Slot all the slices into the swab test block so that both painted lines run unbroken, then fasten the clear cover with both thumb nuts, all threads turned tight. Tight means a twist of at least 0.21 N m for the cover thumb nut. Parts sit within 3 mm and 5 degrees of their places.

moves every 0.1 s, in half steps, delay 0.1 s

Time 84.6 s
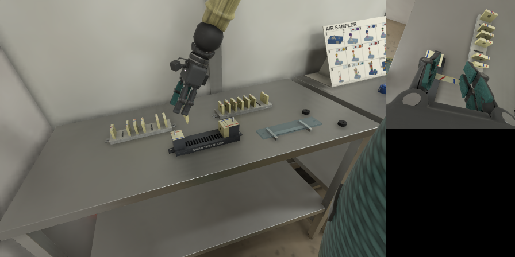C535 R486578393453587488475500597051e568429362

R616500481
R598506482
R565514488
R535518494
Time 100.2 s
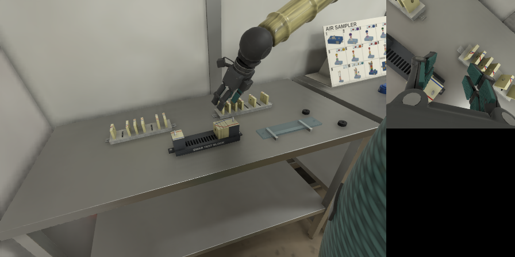C535 R526584411476588541587501549066e641483424

R543500556501600498500e443468499
R543500556501600498500e447476500
R542500553501600498500e454484500
R542500553500600497500e463492502
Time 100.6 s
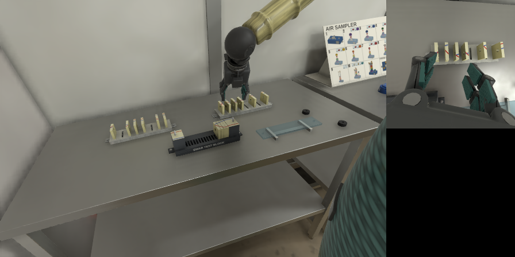C535 R535584423511588546597501475066e632478424

R542500553500600497500e474500505
R542500553500600497500e482506507
R539508548500594497500e491514508
R529534538501572498500e487522513
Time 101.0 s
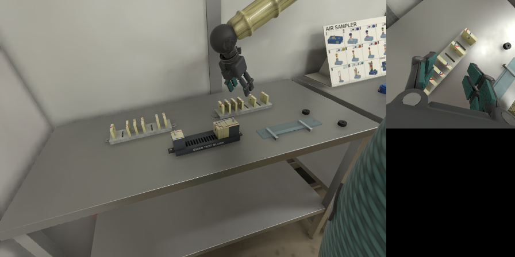C535 R543584434537588529561500421066e629479425

R519556525501548498500e484528518
R509556512501522498500e482524516
R502544501500506500500
R500520497
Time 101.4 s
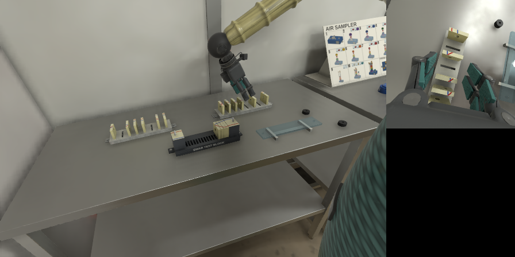C535 R548594440546588512526500403066e626484428

R500504497
hold
hold
R498498499500500500460
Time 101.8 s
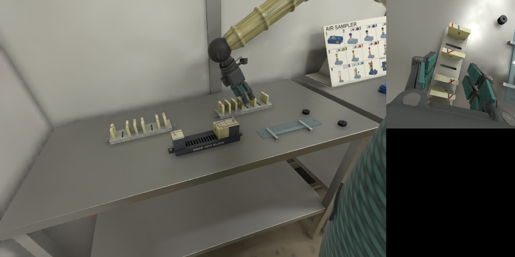C535 R548597439546588512526500403066e625485428

R498498499500500500460
R498498499500500500460
R500500500500500500460
R500494500500500500490
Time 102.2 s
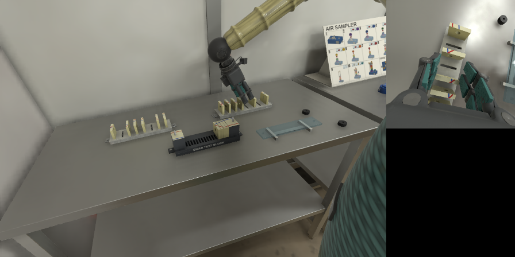C535 R548597440546588512526500403051e625485428

R501476498500500500490
R498450496500502500490e514484488
R495416491501510498500e516472482
R489404481501526498500e508464481
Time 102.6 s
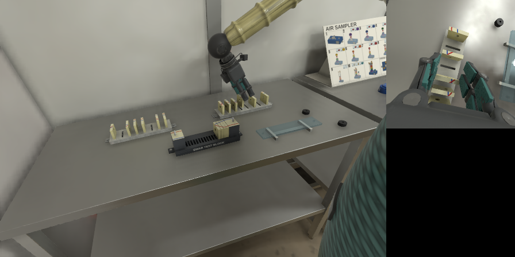C535 R548589439546588511524500403051e628482426

R475436463500558500500e480470487
R462476448498584499500e461484495
R453498443498594499500e464492500
R454500442498596499500e482496501
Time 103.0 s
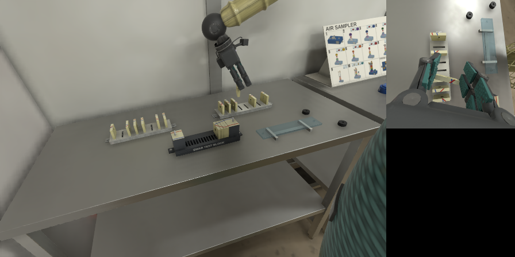C535 R541578430546588489477501403051e623477424

R457498441497598500500e498498499
R455498440499598502500e515498497
R454500442499596502500e526496495
R454500442499596502500e535492491
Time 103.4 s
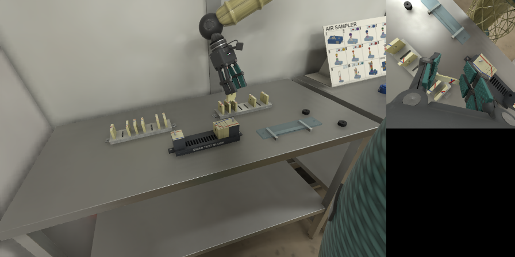C535 R532578418527588461418501443051e625475423

R453500443499598502500e541488486
R453498443499598502500e542480479
R455500444499598502500e536468470
R455500444500598500500e523450460
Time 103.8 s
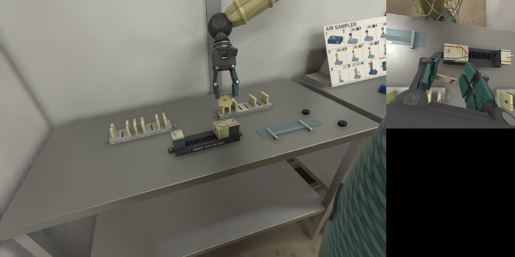C535 R522578405494588453401500513051e632470418

R455498444500596500500
R456498446502594501500
R460500451502588501500
R465500457502580501500e434404416
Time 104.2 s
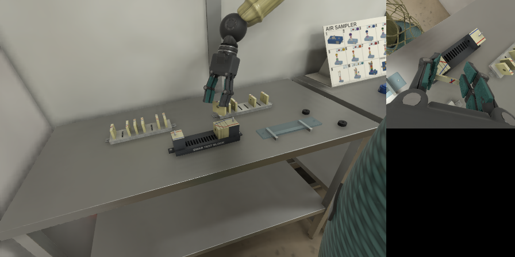C535 R512578394465588468433500575051e625450403

R471506465500566500500
R480514474499548502500
R487514485500530500500
R496508492500512500500
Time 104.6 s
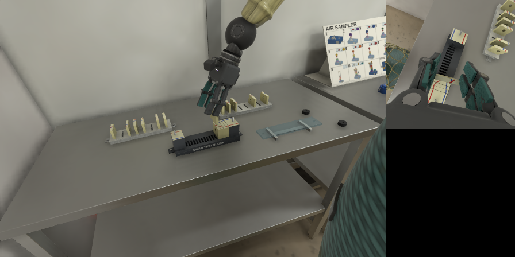C535 R506579387454588486471500596051e611437390

R501502498
hold
hold
R498506499
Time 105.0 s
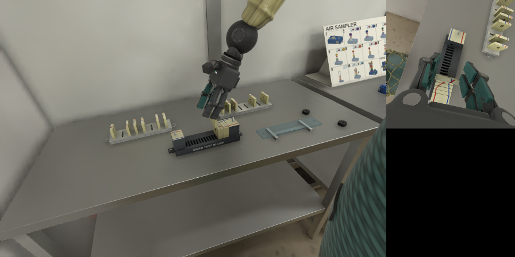C535 R506580387454588487474500597051e610437389

R500518500
R502530504
R502538504
R502536501
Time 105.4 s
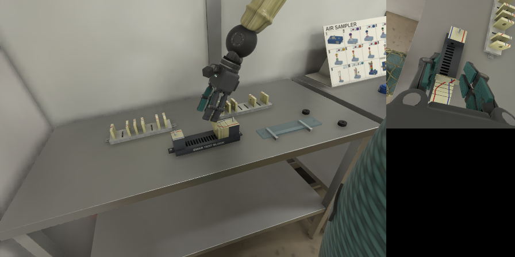C535 R506584387454588487474500597051e608439391

R501530498
R501520498
hold
R501500498
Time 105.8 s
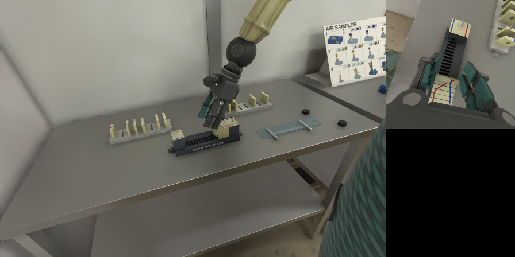C535 R507591387454588487474500597051e603442395

hold
hold
R500500500
R502502501
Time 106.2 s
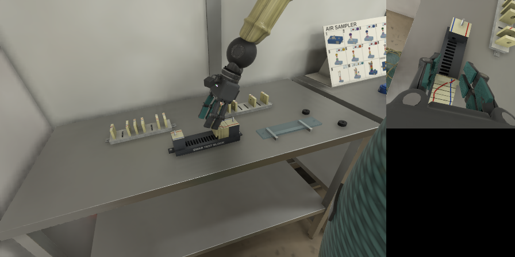C535 R507591387454588487474500597051e603442395

R502506501
R500512500
R500516500
R500518500
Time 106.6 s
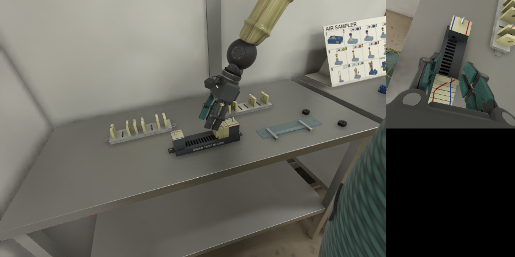C535 R507593387454588487474500597051e602443396

R501514498
hold
hold
hold
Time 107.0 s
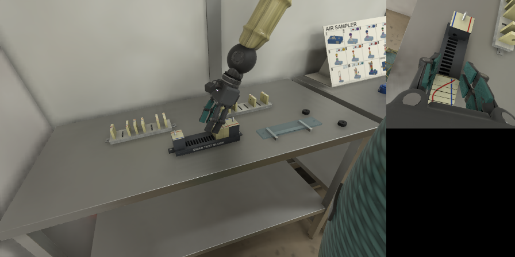C535 R507595387454588487474500597051e600444397

R498500499500500500515
hold
hold
hold
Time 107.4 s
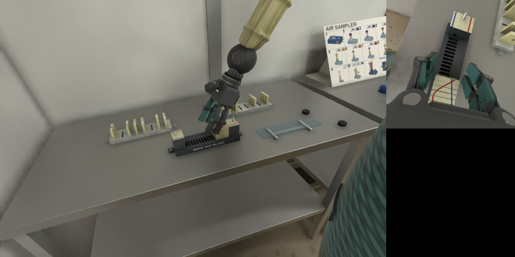C535 R507595387454588487474500597066e600444397

R500494500
R500476500
R491462505
R457462522
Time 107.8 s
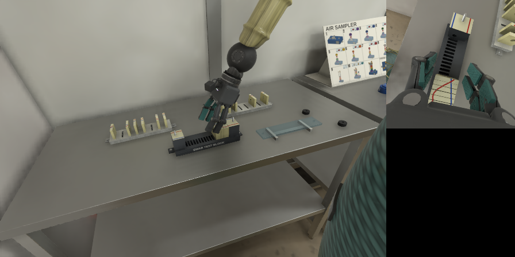C535 R507592388454588487474500597066e603442395

R424472542e473510509
R404486555e453524522
R399496558e442532529
R399498558e437538529
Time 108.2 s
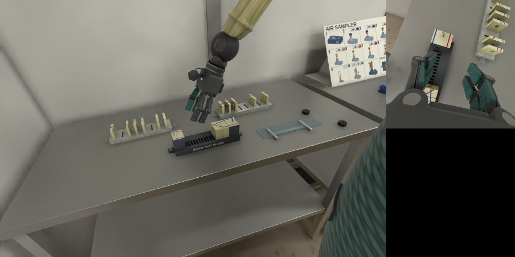C535 R492587395454588487474500597066e597444397

R399500558e438540528
R396500559e438542525
R401504555e436544524
R424524542e443544524
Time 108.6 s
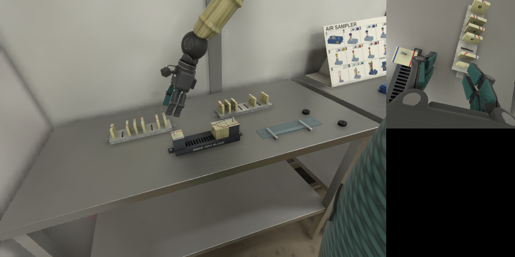C535 R467587410455588487474501597066e579455404

R451542528e453544524
R476546514
R494538505
R501520498
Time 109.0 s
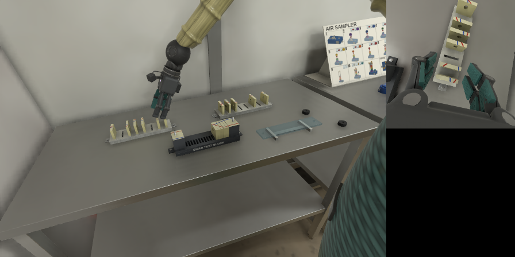C535 R458595416454588487474501597066e571463408

hold
hold
hold
R500500500500500500460
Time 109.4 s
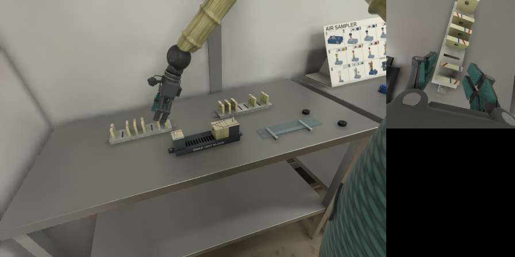C535 R458597415454588488474500597066e571463408

R500500500500500500460
R501500498500500500460
R501500498500500500460
R500500500500500500490
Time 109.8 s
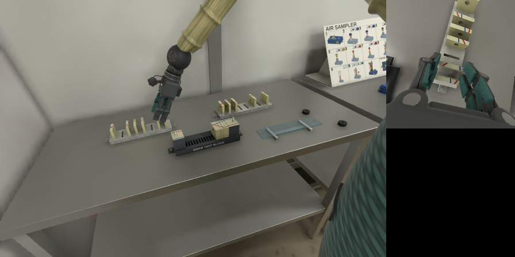C535 R458597415454588488474500597051e571463409

R500500500500500500490
R500496500500500500490
R500478500
R501454498
R505424494
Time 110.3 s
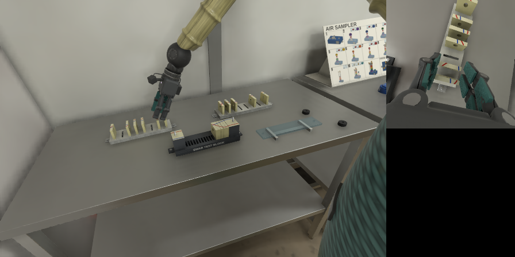C535 R458594416454588487474500597051e572462408

R515410487e545450469
R547434468e559448470
R579466450e566452470
R592488440e568456472
